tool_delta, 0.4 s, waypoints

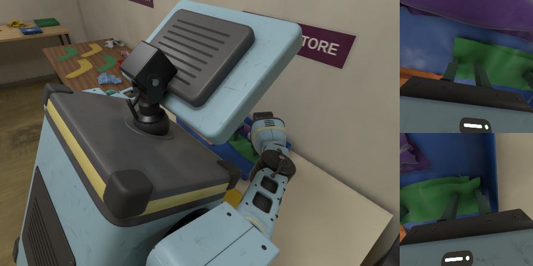R 286 694 727, 15 99 8, 62 -2 -79, 39. L 177 693 866, 13 99 9, 61 -1 -80, 37. Base. Camera 714, 1 62 79, 100 -2 0

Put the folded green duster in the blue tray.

R500507503500500500506 L500495501500500500505 B500500500
